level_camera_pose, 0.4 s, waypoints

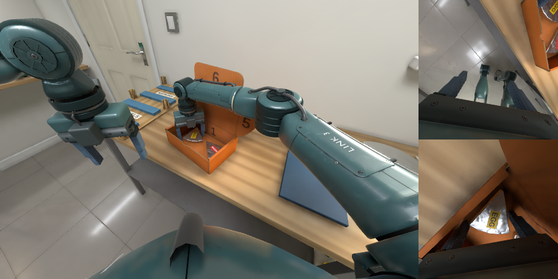R -76 397 460, 2 100 0, 96 -2 29, 87. L -205 244 212, 2 100 1, 99 -2 15, 90. Base. Camera 416, 0 67 74, 100 0 0
R481599365502600500596498529087 L449561303502600501599498515090 B500500500

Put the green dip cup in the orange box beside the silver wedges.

R481577363502600500596498528072
